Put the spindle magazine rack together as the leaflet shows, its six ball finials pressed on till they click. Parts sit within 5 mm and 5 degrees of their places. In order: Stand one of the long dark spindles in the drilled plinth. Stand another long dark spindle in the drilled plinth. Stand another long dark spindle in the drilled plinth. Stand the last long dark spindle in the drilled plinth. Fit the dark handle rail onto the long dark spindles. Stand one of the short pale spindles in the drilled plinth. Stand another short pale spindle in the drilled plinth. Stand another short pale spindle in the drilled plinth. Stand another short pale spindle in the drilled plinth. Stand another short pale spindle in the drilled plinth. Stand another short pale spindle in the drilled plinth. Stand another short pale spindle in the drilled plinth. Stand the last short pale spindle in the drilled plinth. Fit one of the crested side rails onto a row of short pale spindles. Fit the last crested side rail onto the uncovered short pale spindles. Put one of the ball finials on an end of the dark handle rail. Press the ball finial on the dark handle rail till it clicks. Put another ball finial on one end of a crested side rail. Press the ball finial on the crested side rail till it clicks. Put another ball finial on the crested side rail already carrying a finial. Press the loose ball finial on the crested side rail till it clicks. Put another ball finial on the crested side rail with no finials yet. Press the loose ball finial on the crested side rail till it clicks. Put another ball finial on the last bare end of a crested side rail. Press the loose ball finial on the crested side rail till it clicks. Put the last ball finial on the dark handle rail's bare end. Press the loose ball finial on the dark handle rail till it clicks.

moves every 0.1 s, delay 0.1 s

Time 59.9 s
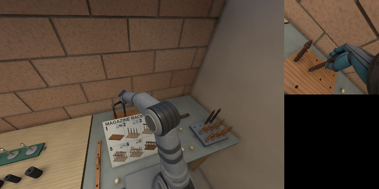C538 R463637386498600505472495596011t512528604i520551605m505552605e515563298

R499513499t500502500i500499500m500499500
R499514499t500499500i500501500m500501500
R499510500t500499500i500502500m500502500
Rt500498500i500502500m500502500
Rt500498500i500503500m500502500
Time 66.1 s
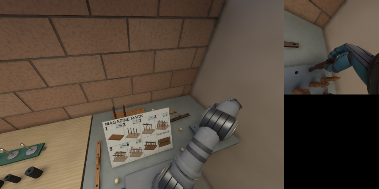C538 R634641371503600505548495588022t513522604i520556606m506557605e563573299

Rt500501500i500498500m499500500
Rt500504499i500497499m500498500
Rt500500501i500499500m500499500
Rt500503500i500496500m500496500
Rm500496500
Rt500504500
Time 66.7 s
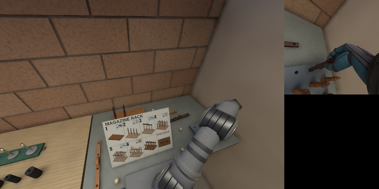C538 R634641371503600505548495588015t513526604i520552605m505554605e563573299

Rt500499500i500499500
Rt500504499i499498499
Rt501507498i499496499m500499499
hold
Rt501507498i500496499m500498499
Rm500497499
Ri499495498
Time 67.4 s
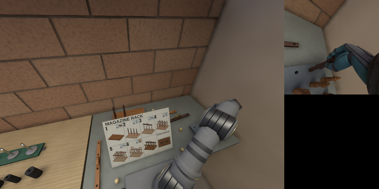C538 R634641371503600505548495588012t513527604i520551606m505552604e563573299

hold
hold
hold
hold
R498500501
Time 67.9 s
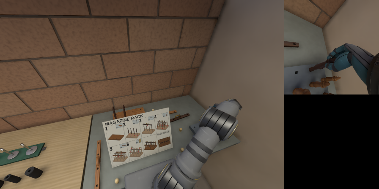C538 R634641371503600505548495588011t513527604i520550605m505551604e563573299

hold
hold
hold
hold
R500488500
R500476500
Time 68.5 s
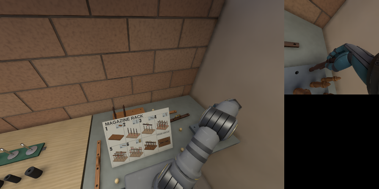C538 R634641371503600505548495588011t513527604i520550605m505551604e563573299

R500464500
R498460501
R493458502
R486456503
R469458506
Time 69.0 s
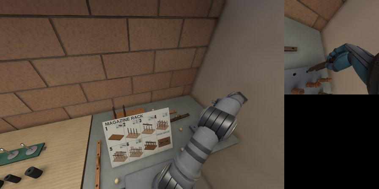C538 R633628371503600505548494588011t513527604i520550605m505551604e560571298

R452463510
R438470513
R431475514
R428480514t501508498
R427483514
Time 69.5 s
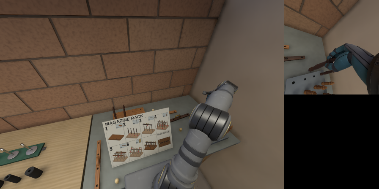C538 R613615375503600505548494588011t513527604i520550605m505551604e548563294

R426486513
R426488512
R425490512
R425492511
R424494511
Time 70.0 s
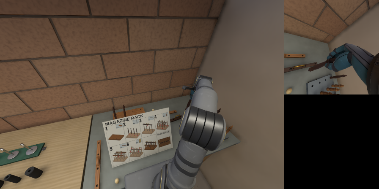C538 R584610380503600505548494588011t513527604i520551605m505551604e536557286

R425495510
R425496510
R425496509
R424497509
R424498508
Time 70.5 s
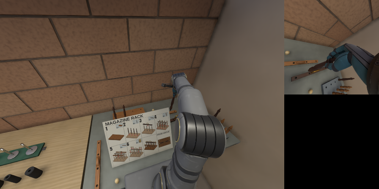C538 R551608384503600505548494588011t513527604i520551605m505551604e530556280

R424500508500500501500
R425502508
R425504508
R425505508
R425508508
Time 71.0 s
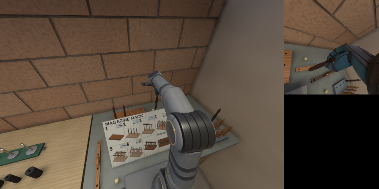C538 R525608387503600505548495588011t513527604i520551605m505551604e527556283

R425510508
R426515507
R428519507
R432526506e477516529
R440531505
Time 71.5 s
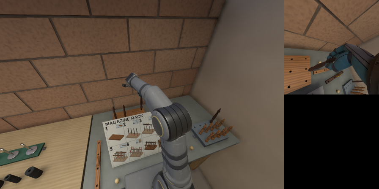C538 R493614390503600505548495588011t513527604i520551605m505551604e517561294

R458536503
R476538502
R491537501
R498534501
R501526500
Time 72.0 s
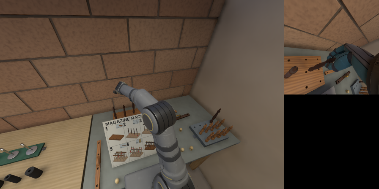C538 R482627391503600505548495588011t513527604i520551605m505551604e513565300

R501518500
R501509500
R501504500
hold
hold
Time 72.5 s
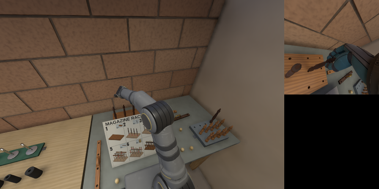C538 R482634391502600505548495588011t513527604i520551605m505551604e512566301

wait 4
R501500500
hold
hold
hold
R502500500
R502501499
R502504499
R501506499
R501508500
R501508500
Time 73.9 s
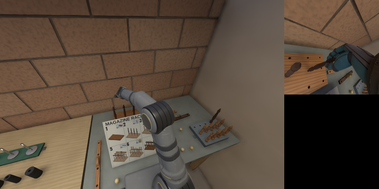C538 R482635391502600505548495588011t513527604i520551605m505551604e512566301

hold
hold
hold
hold
R500505501
R500510501t501506498i500497499m500499500
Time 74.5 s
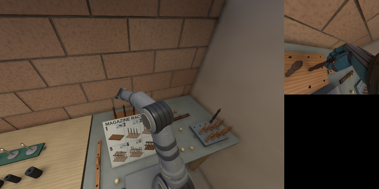C538 R482637391502600505548495588011t513527604i520551605m505551604e512566301

R500514502t500502500i500499500
R500515502t500499500i500501500m500501500
R501511501t500499500m500501500
Rt500498500i500502500m500502500
Rt500498500i500503500m500503500
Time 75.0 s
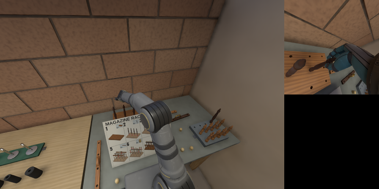C538 R482641391502600505548495588014t513526604i520552605m505553605e511568303

Rt500494500i500507500m500506500
hold
hold
hold
R500488500
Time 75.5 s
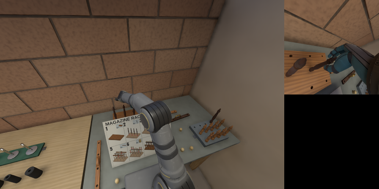C538 R482642391502600505548495588026t512520604i520559605m505559605e511568303

R500476500m500501500
R501465501
R503461500
R513457500500502500500
R526455499500504500500
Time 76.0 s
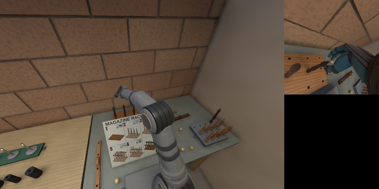C538 R483630391502600505548495588027t512520604i520559605m505560605e513565300

R543457497500507500500
R556463496499509500500
R566471496499511500500
R571478495499513500500
R572484495500514500500
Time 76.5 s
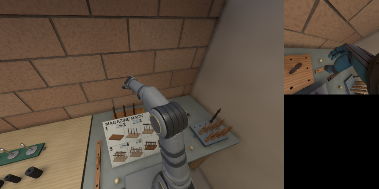C538 R501617390503600504557495582027t512520604i520559605m505560605e518561295

R573488494500514499500
R573491494500514499500
R574494494500515499500
R574495494500515500500
R574497494500514500500
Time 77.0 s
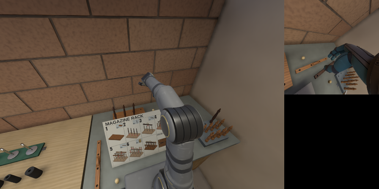C538 R529613387504600504571495570027t512520604i520559605m505560605e525558289

R574498494500513500500
R575500494500513500500
R575501494500512500500
R574501494500511500500
R574502493
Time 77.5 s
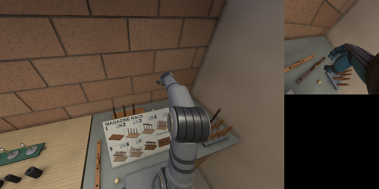C538 R558612385504600503583495556027t512520604i520559605m505560605e529558289

R574502493
R574502493
R574503493
R574503493
R574504492500500499500
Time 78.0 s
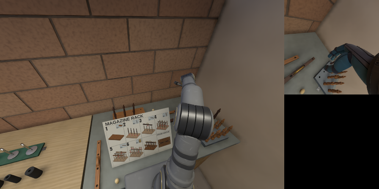C538 R587613382504600503585495552027t512520604i520559605m505560605e534559292

R574504492
R574505492
R573506492
R573508492
R573510492
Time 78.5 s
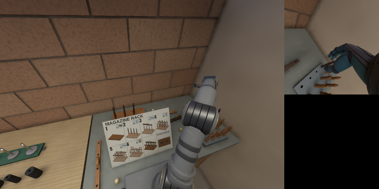C538 R619615378504600502585495552027t512520604i520559605m505560605e547566300

R572513492
R568520492
R560527492
R543531495
R524531497
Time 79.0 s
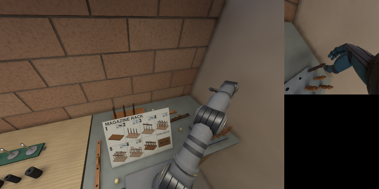C538 R645624375504600502585495552027t512520604i520559605m505560605e563579306

R509522499
R502513500
hold
hold
hold
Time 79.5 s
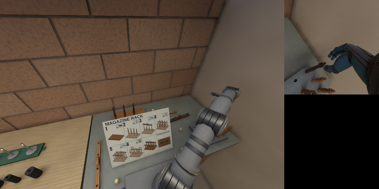C538 R647629375504600503585495552027t512520604i520559605m505560605e565581306

hold
hold
hold
R498499500
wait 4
R500511500
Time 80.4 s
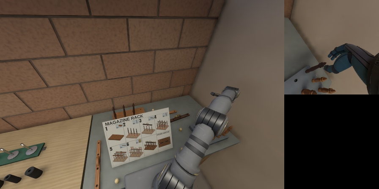C538 R647629375505600503585495552027t512520604i520559605m505560605e565580306

R500522500e503502499
R500532500
R500533500t500503500i500497500m500498500
R499526500t500504500i500496500m500496500
R499517500
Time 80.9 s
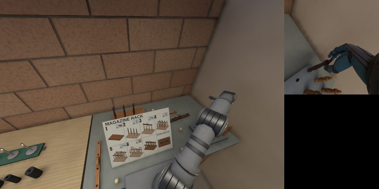C538 R646634375504600503585495552025t512521604i520558605m505559605e564577307

Rt501504500m500499500
Rt500501500m500499500
Rt500502500i500498500m500499500
Rt500505498i499496499m500497499
Rt500504500i500495500m500496500
Ri500496500
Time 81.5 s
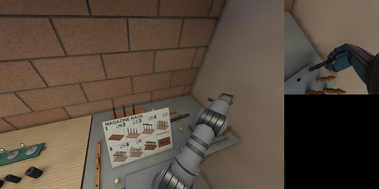C538 R647641375505600503585495552014t513527604i520553605m505555604e566582307

Rt500497501i500501500m500497501
R500500500t500501500i500499500m500501500
Rt501506498i499498499m500499499
Ri499496499m500498499
hold
Rt500505499i500496499m500497499
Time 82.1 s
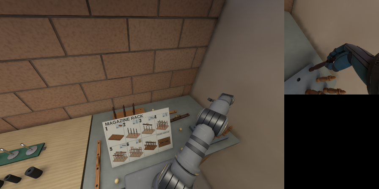C538 R647642375505600503585495552012t513528604i520551605m505553605e566582307

hold
hold
R499488500t500506498i499496499
R499476501
R499465501
